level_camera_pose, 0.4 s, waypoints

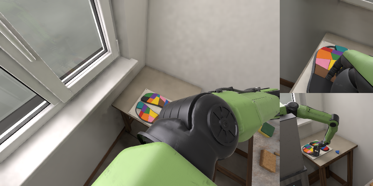R 165 745 270, -22 95 -21, -81 -6 58, 31, tips 14 14 125, 15 77 126, 7 43 69, -10 41 61. Base. Head -49 56. Camera 786, 0 82 57, 100 0 0
R541686318478595479419494558031t500500500i500500500m500500500r500500500 B500500500 E500500

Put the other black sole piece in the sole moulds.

R540686319478595479419494559017t500504500i500496500m500500501r500499501 B500500499 E502500
